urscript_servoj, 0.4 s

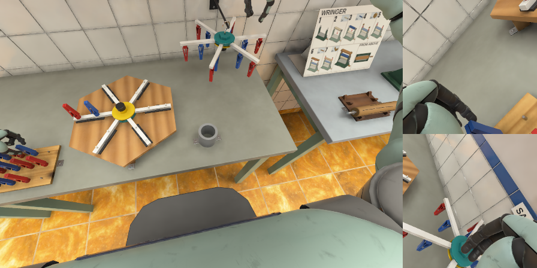R joints 78 69 -47 85 117 -86 24, 581 -264 352, 0 0 -100, 82 57 0, 26, tips 13 20 105, 18 59 105, 3 59 105. L joints 3 56 13 88 81 -71 10, 441 544 72, 0 0 -100, -100 0 0, 13, tips 13 -21 104, 13 -57 105, 5 -37 62. Torso joints 279. Base. Camera 107 -13 588, 47 -11 -88, -19 -98 2
servoj([1.3596, 1.1978, -0.8142, 1.4776, 2.0385, -1.4990, 0.4153]) # right
rq_move(173) # right
set_thumb([0.013, 0.020, 0.105]) # right
set_index([0.018, 0.059, 0.105]) # right
set_middle([0.003, 0.059, 0.105]) # right
servoj([0.0449, 0.9772, 0.2266, 1.5390, 1.4083, -1.2386, 0.1782]) # left
rq_move(214) # left
set_thumb([0.013, -0.021, 0.104]) # left
set_index([0.013, -0.057, 0.105]) # left
set_middle([0.005, -0.037, 0.062]) # left
set_torso([0.279])
set_base([0.000, 0.000, 0.0000])

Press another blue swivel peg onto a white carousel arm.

servoj([0.0457, 0.9759, 0.2252, 1.5385, 1.4059, -1.2376, 0.1787]) # left
rq_move(234) # left
set_thumb([0.013, -0.026, 0.104]) # left
set_index([0.013, -0.052, 0.105]) # left
